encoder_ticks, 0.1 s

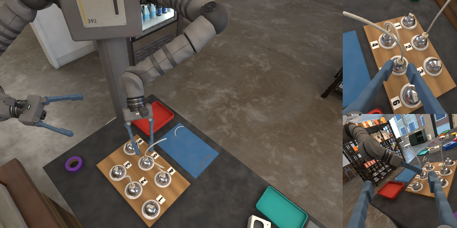R joints 20 54 -31 108 -57 51 -80, 497 -132 179, 24 97 -7, 94 -25 -25, 124. L joints 98 24 -121 107 67 -76 -53, 617 87 76, 63 3 -78, 5 -100 1, 31. Camera 1002 81 756, -61 16 -78, 21 98 4
2274,2668,1693,3275,1401,2633,1142,124,3164,2318,671,3263,2807,1183,1441,31

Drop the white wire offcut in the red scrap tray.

2274,2667,1692,3275,1400,2632,1143,124,3216,2358,689,3350,2871,1151,1545,22
